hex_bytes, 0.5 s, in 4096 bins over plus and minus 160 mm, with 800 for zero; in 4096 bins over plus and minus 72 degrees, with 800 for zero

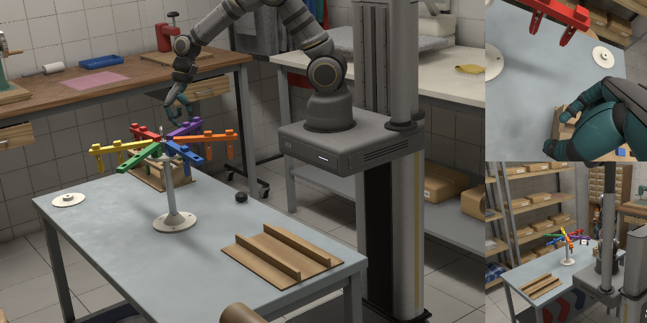R -223 559 1861, 36 92 -15, -93 34 -14, 14, tips 13 20 104, 13 58 105, 6 36 62. Base. Camera 775, -3 35 94, 100 9 0

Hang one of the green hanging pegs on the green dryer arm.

4AB9DEA536F7910586D2E800800800800800800800800800800800800
